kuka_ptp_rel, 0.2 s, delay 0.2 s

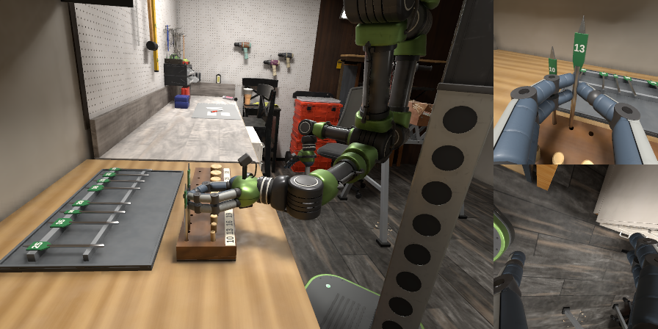R joints 5 -10 100 12 -106 19, 416 -230 691, 37 -5 -93, 84 -41 36, 126, tips 0 -75 146, 12 74 147, -12 74 147. L joints 82 -28 113 89 -67 -2, 294 560 911, 57 82 -5, 82 -57 0, 2, tips 0 9 145, 12 -10 146, -12 -10 146. Torso joints 594. Base. Camera -89 927 1177, 53 -78 -34, -81 -58 6

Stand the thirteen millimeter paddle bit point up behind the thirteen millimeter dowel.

L: PTP_REL {A1 -0.41, A2 -0.23, A3 0.00, A4 0.30, A5 0.89, A6 -0.07}
L: GRIP(0.0)
